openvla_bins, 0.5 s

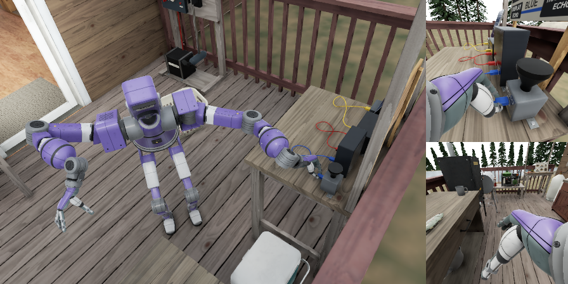R -545 316 1303, 42 87 25, -79 49 -37, 96, tips 15 -12 123, 21 106 124, 4 106 125, -13 107 122. L 480 147 1470, 55 76 35, -56 64 -53, 3, tips 13 -34 123, 16 -60 125, 7 -44 64, -10 -42 57. Base. Camera 1256, -10 -69 -72

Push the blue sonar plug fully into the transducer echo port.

128 128 128 128 128 128 255 128 128 128 128 128 128 128 128 128 128 128 128 130 131 125 125 119 119 0 128 132 131 128 125 131 128 128 128 128 127 127 128 128 128
